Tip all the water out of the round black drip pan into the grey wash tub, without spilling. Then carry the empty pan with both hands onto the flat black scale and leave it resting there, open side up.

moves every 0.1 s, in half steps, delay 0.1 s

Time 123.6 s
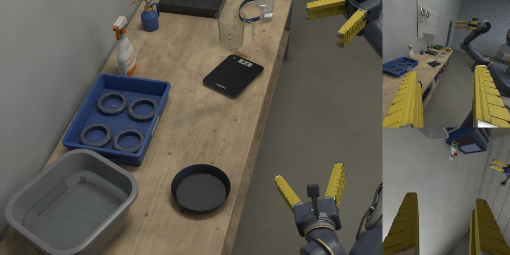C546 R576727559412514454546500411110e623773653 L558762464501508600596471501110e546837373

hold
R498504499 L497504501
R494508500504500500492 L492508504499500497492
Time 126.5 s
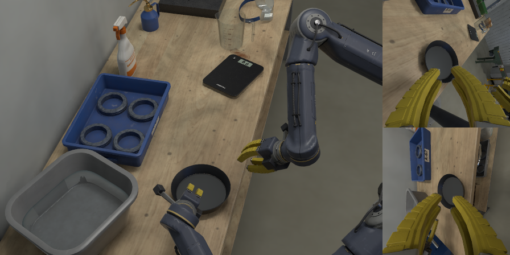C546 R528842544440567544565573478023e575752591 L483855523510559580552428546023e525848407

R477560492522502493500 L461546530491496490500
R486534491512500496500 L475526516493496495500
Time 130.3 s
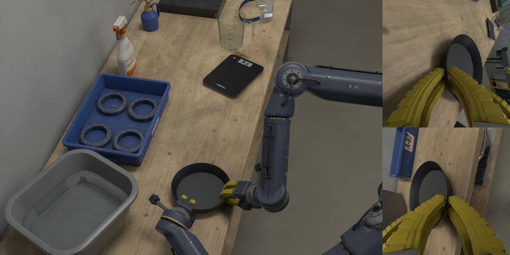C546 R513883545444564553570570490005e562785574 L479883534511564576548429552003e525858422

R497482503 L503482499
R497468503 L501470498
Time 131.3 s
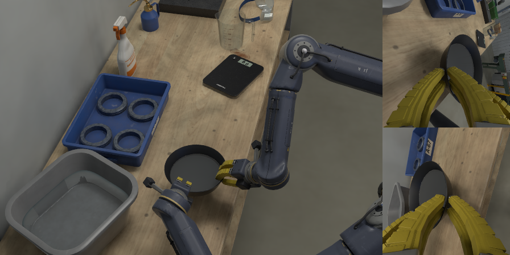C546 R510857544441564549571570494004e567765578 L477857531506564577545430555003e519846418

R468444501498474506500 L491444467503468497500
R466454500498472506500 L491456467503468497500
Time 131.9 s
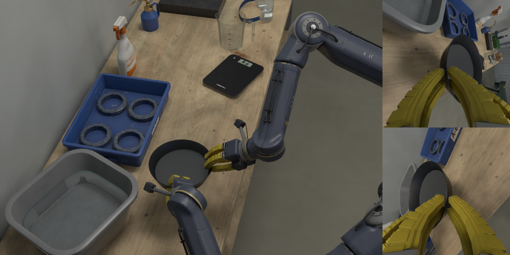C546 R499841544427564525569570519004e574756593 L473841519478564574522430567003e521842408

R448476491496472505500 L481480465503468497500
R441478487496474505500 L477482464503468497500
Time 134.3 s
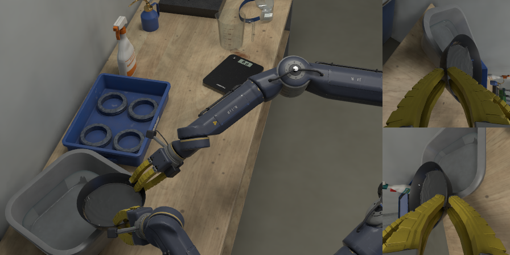C546 R445836519425564480546571554004e562781573 L437836484441564550481429568003e524835397

hold
hold
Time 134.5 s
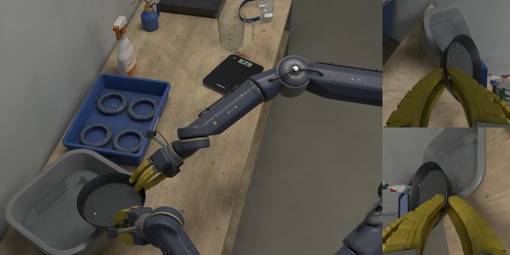C546 R445836519425564480546571554004e562781573 L437836484441564550481429568003e524835397

hold
hold
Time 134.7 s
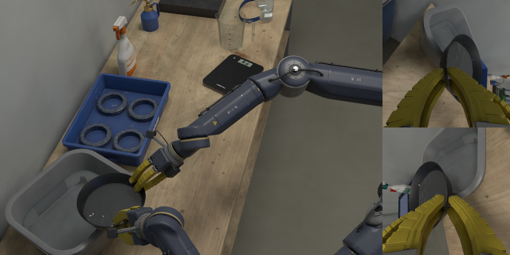C546 R445836519425564480546571554004e562781573 L437836484441564550481429568003e524835397

hold
hold
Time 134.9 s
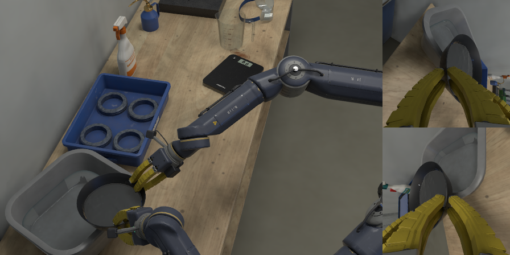C546 R445836519425564480546571554004e562781573 L437836484441564550481429568003e524835397

hold
hold
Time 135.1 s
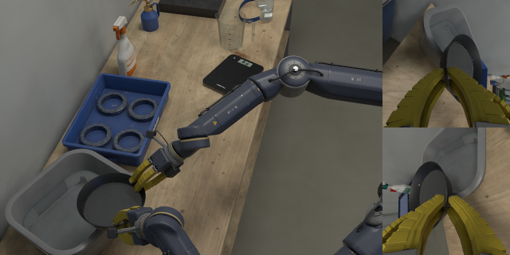C546 R445836519425564480546571554004e562781573 L437836484441564550481429568003e524835397

hold
hold
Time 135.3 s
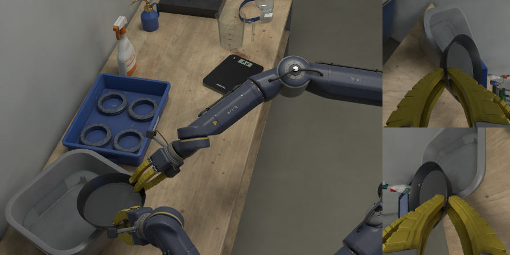C546 R445836519425564480546571554004e562781573 L437836484441564550481429568003e524835397

hold
hold
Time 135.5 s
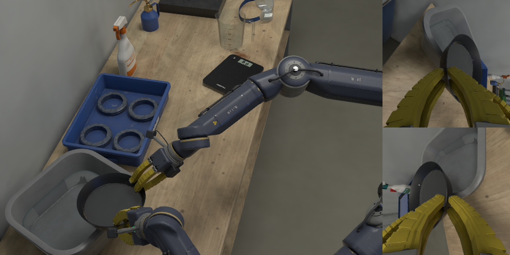C546 R445836519425564480546571554004e562781573 L437836484441564550481429568003e524835397

hold
hold
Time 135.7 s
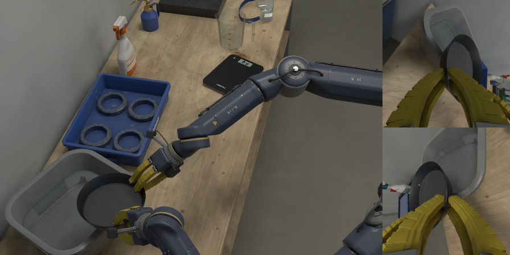C546 R445836519425564480546571554004e562781573 L437836484441564550481429568003e524835397

hold
hold
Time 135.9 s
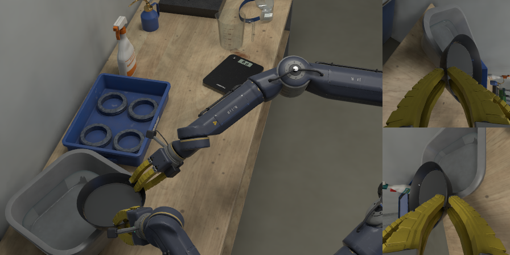C546 R445836519425564480546571554004e562781573 L437836484441564550481429568003e524835397

R496498499 L499498502503498499500
R495498496492506499500 L496496499501500498500
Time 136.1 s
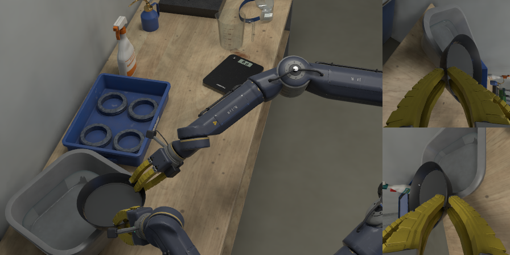C546 R445836519425564480546571554004e562781573 L437836484441564550481429568003e524835397

R493498491486508497500 L491488495494502498500
R488496487480510497500 L486480491487502495500
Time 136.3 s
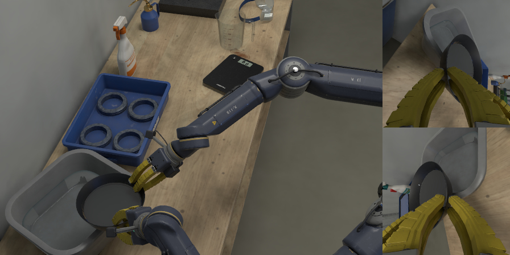C546 R445836518426564479547571552004e562782573 L436835484442565549481431570003e524834397

R484494481472512494500 L478470490479504492500
R480494478467512492500 L473464488476506491500
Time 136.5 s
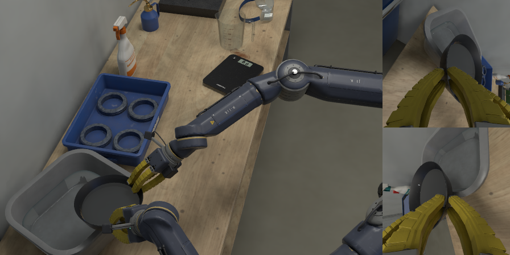C546 R444835517427564477549574547004e562783572 L435833482444569545481436575003e522830398

R480492478466512494500 L472462490476508491500
R482492480468514495500 L475464493476506491500
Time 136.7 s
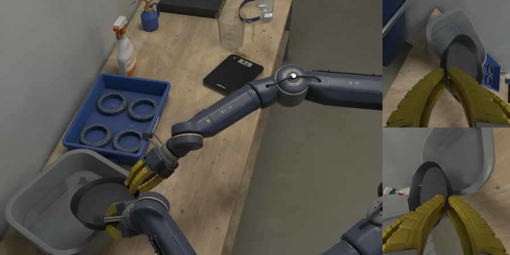C546 R442835514428564472553576537004e561787570 L431829481447575539482445581003e518824401

R484490486472512496500 L477466498477506492500
R485492488474512497500 L480470501481504495500
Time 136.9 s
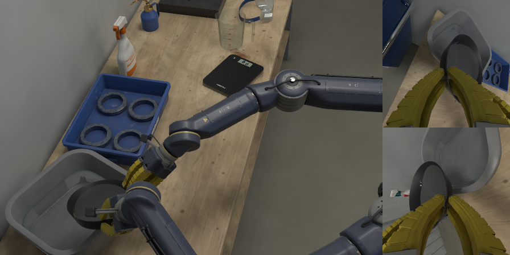C546 R440834512429563468556578527004e561790568 L429825480451581533483454587003e514817405

R486494491474512497500 L482472504482504496500
R488494491475512497500 L485474505482504496500
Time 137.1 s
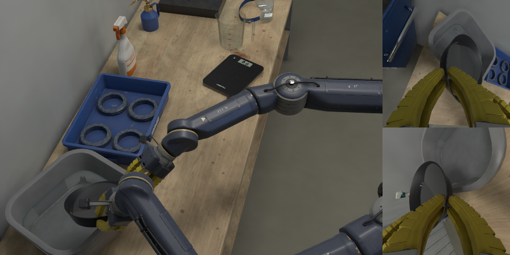C546 R439834511429561465558579519004e561792566 L427822480453584528484461591003e511812409

R487494495475510497500 L484474509482504496500e482444532
R487494495475510497500 L485474512482504496500e484436531
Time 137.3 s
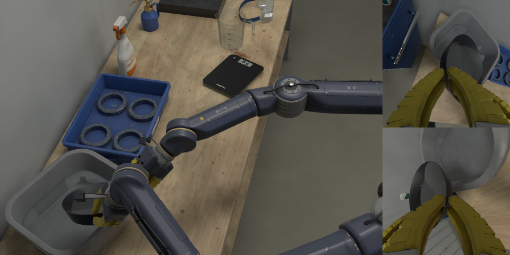C546 R438833510429559462559580512004e561794565 L425820480455586522486468594003e509807413

R489494496475512497500 L487476512482504498500e486436533
R489494496475512497500 L488476515482504498500e489442536
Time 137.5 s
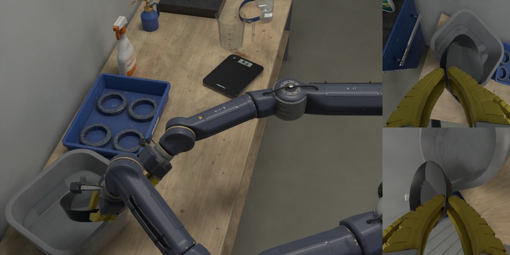C546 R437833510429557458561579504004e560796565 L423817482456588516488476596003e507800416

R490494498475510497500 L489476517482504498500e489442541
R489496500475510497500 L489476519482504498500e490442543
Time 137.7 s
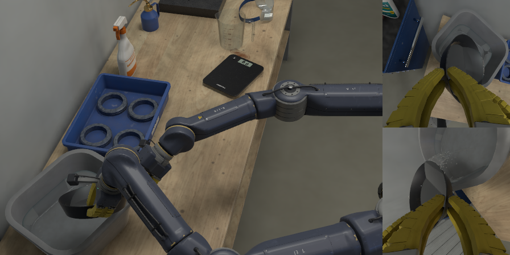C546 R437832509429554455561579497004e560797565 L422814483457590510490484598003e506794420

R489494500475512499500 L489478519482502498500e493446547
R491494501475512499500 L490478520481502499500e494452551
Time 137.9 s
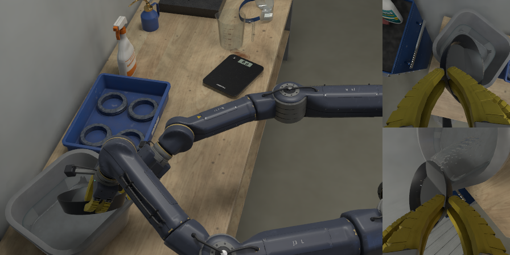C546 R436832509428551453562578489004e560799565 L420812485458591504492492599003e505787424

R491494501475512497500 L491478524481504499500e495454554
R492494504475512497500 L493478525481504499500e496454556
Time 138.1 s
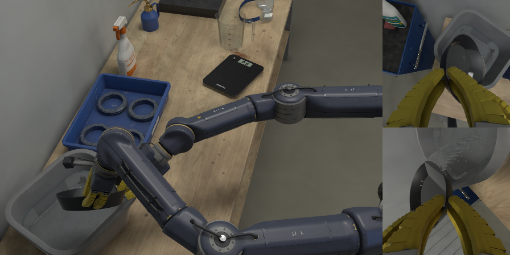C546 R436831510427547451561577482004e561801566 L419810486458591498494500600003e504782430

R492496504473510498500 L494480528481504499500e499458559
R494496504473510498500 L493482530479504499500e501460562
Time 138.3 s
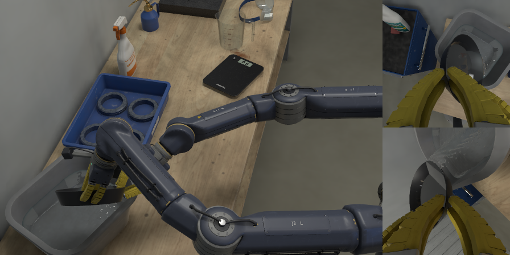C546 R435831510426543449561575474004e561803567 L418808489458590491496508600003e504777435

R493496506473512498500 L495482530479504499500e503460567
R495494507473512498500 L496482533479504499500
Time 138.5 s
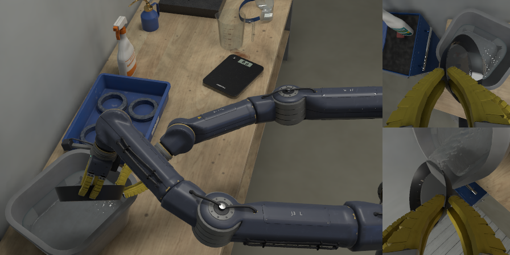C546 R435831510425539447561572466004e561805569 L417806492458590485499516599003e504773442

R497496509473510498500 L499484536478504501500
R496496511471510498500 L500486540478504501500
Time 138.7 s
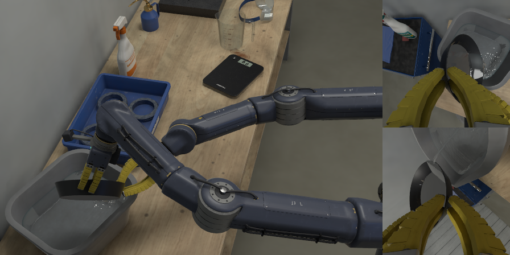C546 R435830511423534446560569459004e562808571 L417804495458588478501525597003e504769449

R497496514468512499500 L500486545476504502500e513472581
R500496513468512499500 L504486548474504501500
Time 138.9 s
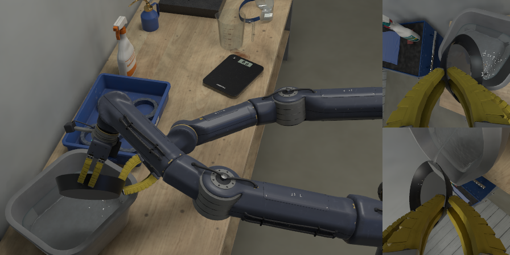C546 R435830512422529445559565451004e562811573 L417802499457586471504533594003e505767457

R501496515468512499500 L507488551473504503500
R500496517468512499500 L507490551475504504500
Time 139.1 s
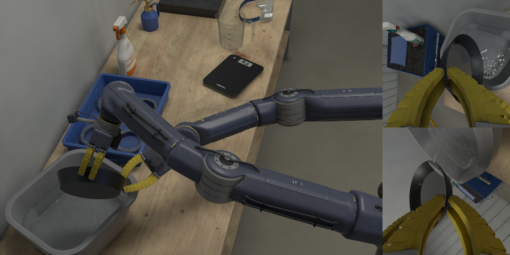C546 R435830514420523445556560443004e563814576 L417801504455582464506543590002e507764466

R501498515470510500500 L509492546478504502500e518494577
R500498513475508499500 L509494540484504503500
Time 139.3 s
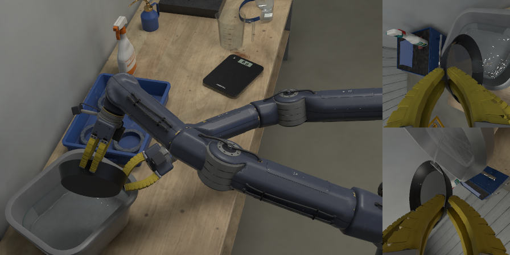C546 R436830515418517445554554436004e564818579 L417800509454577457508552585002e508764475

R499498508484506498500 L506496524490500503500
R497500503490506498500 L504500512497498501500
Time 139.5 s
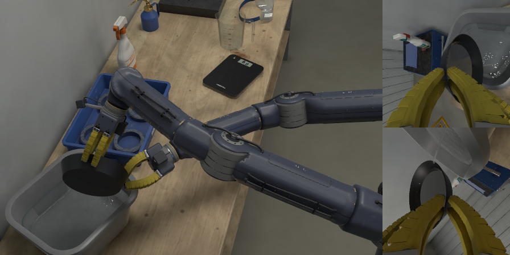C546 R436830516417513445553550431004e566821580 L418799513452574453509557581002e510764482

hold
hold
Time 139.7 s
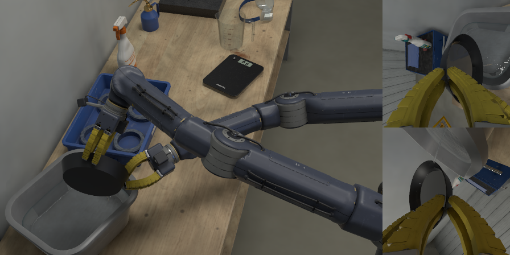C546 R437830517417511446552549430004e566822581 L418799514452573452509559580002e511764485

hold
hold
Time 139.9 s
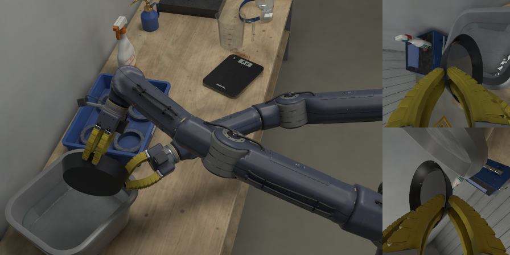C546 R437830517417511446552549430004e566822581 L418799514452573452509559580002e511764485

hold
hold
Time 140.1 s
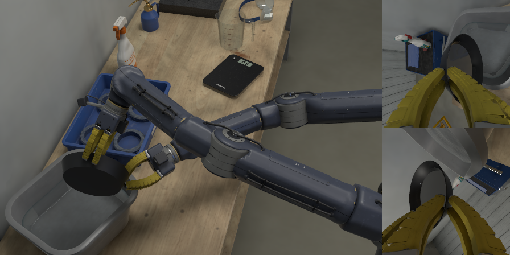C546 R437830517417511446552549430004e566822581 L418799514452573452509559580002e511764485

hold
hold
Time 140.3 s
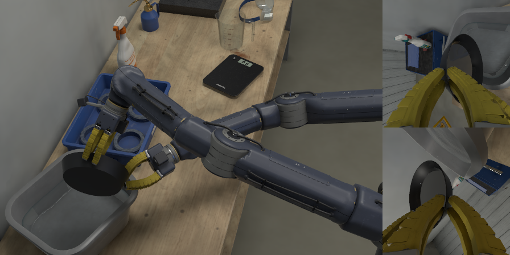C546 R437830517417511446552549430004e566822581 L418799514452573452509559580002e511764485

R496498505497502497500 L501502503
R497500514500502496500 L504502508508498501500
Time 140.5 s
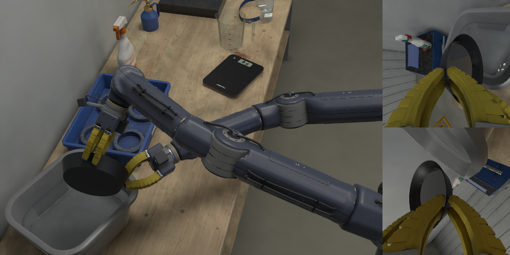C546 R437830517417511446552549430004e566822581 L418799514452573452509559580002e511764485

R502500535508502495500 L507506522515498499500
R511500557517504494500 L512508536524496498500
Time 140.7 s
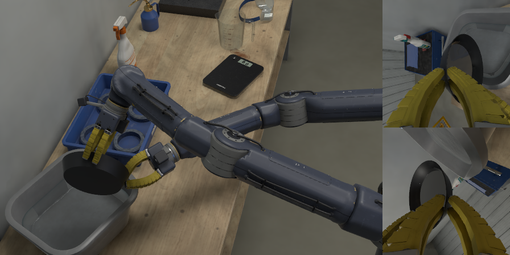C546 R437830518417513446552551432004e566822582 L419799515452574454510557582002e511764485

R518502583524504494500 L520514554531496497500
R525504601528502493500 L528518568536496496500
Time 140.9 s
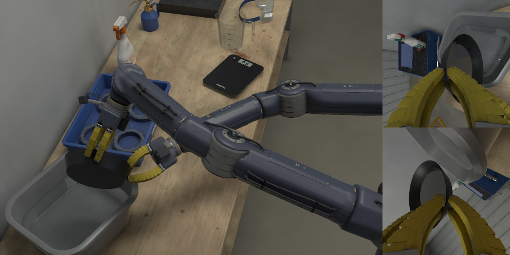C546 R439830525417518448552556436004e567817588 L420800519453578459510550586002e511764485

R531506607529502491500 L532522574538498495500
R534506609529502491500 L535526577538498495500
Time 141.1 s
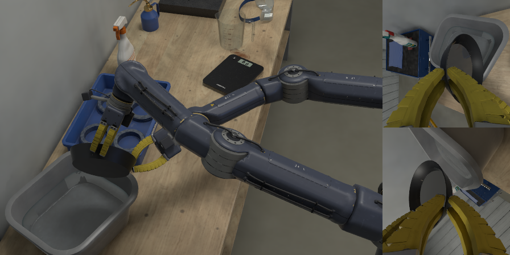C546 R442831536417526450554562443004e569809597 L423802526454583469510540591002e511764485

R538506610528504493500 L537528578536498494500
R541508609526504493500 L540528581534498495500
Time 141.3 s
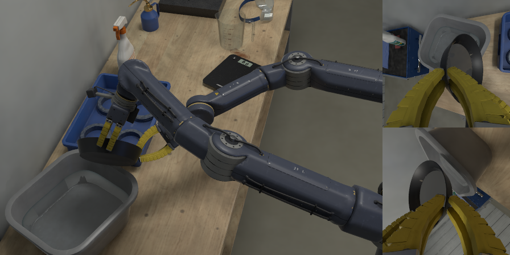C546 R445831544418531452555566449004e572803606 L426804532456586476511531594002e510765484

R543508608524504494500 L544528582534498495500
R543508608524504494500 L547530581534498495500
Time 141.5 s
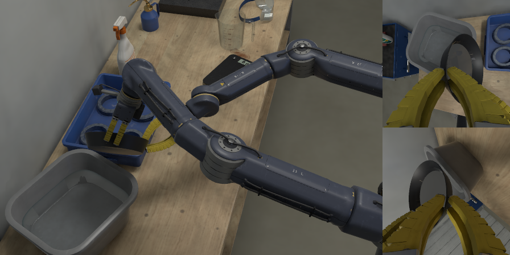C546 R450832558418539457556572458004e576797614 L431807542457590488511518598002e510767483

R546508607524504494500 L547532581534498495500
R548510605524504494500 L549534582532498495500
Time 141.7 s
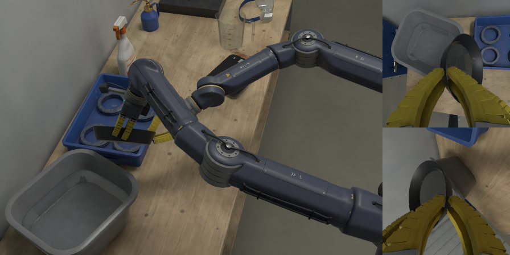C546 R455833568419544462557575466004e581793621 L435810551459591498511508599002e509769482

R550510606524504494500 L552534585531498497500
R550510606523504496500e552460551 L554534586531498497500
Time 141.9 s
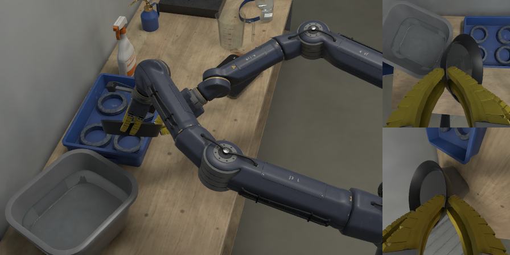C546 R461835579420549466558577473004e586789627 L440814559460591507511498599002e508772481

R554510603521506495500 L554536586529498496500
R554510603521506495500 L555536587530500494500
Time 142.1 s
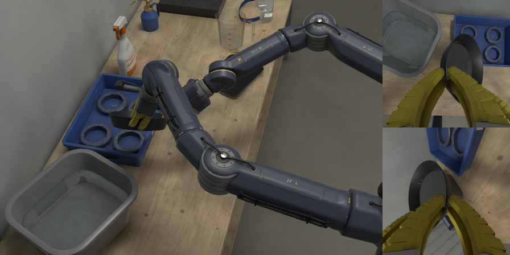C546 R466836590420553471559578481004e592786633 L446817567461591515511488599002e507776482

R555512604521506495500 L557538589530500494500
R558514602520506497500 L559540588529500496500
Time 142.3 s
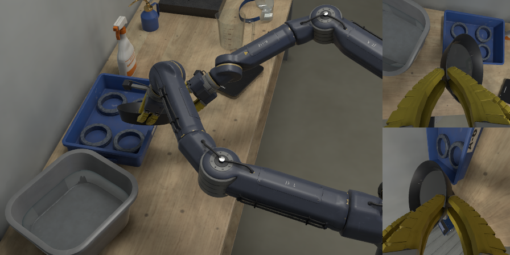C546 R472837600421557476560579488004e597782637 L451821576462589524511479597002e507780483

R559514601522506498500 L561540589529500496500e501566520
R561516601520506497500 L561542589529500496500
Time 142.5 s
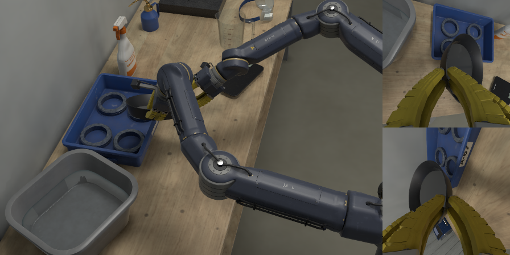C546 R478838610422559482561579495004e603779642 L457825585463587532511470595002e506785485

R561516599520506497500e556478533 L562542591527500495500
R562518598520508497500 L562542591527500495500
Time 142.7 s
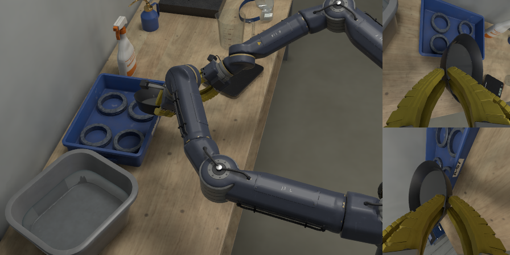C546 R484840620422562487562578501004e609777646 L463829594465585540511461592002e507792488

R564516598520508497500 L565542590527500495500
R563518596518506498500 L565544590525500494500
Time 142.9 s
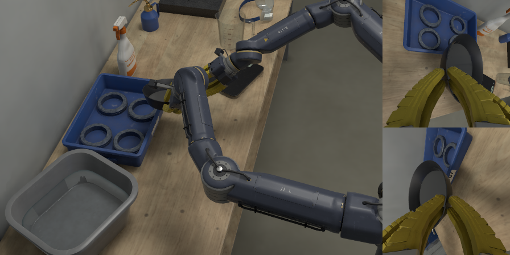C546 R491842630423564493563577508004e614775649 L469833603466581547511454588002e508798491

R563520594518506498500 L565544590525500494500
R565522590516506497500 L565544588523500496500
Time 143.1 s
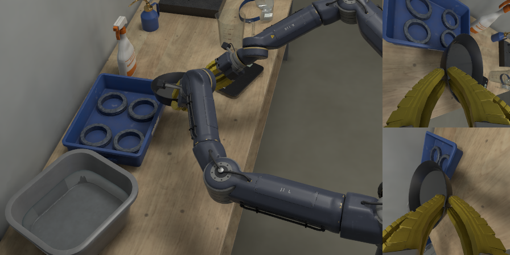C546 R497844639424565498564576514004e620774652 L476837612467578554511447584002e510804496

R565522588515506499500e569522534 L566544586523500496500
R567524589515506501500e570528535 L568544587521500495500
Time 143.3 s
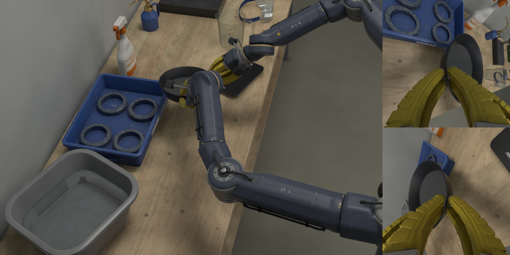C546 R504846648425566503565573519004e626774655 L482842621468574559511441580002e513810500

R568528587513506500500e569530532 L570546588518500496500
R567528584509506499500e572540531 L569544585517500495500
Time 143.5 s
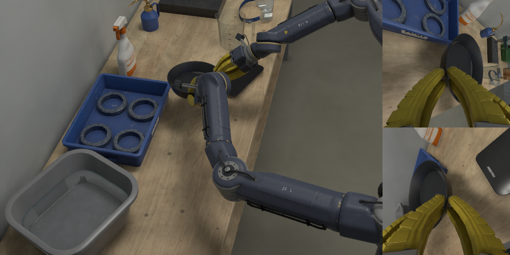C546 R511849657425566508566572523004e633776658 L489846630469571564510436576002e517815506

R569532583504508500500 L571544584514500497500e546528560
R572538582501508503500 L573544585e550516566
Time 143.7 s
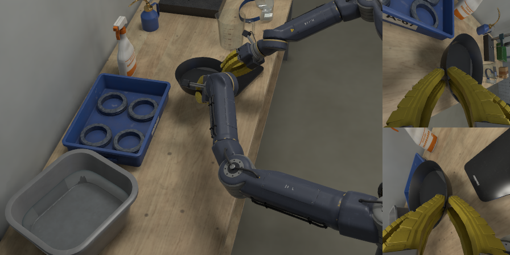C546 R518852666426567511567570526004e640779661 L496851638471568567510432573002e521820512

R571542579e571542520 L575544581504500500500e555506570
R572546576e572548518 L576548577e561502572
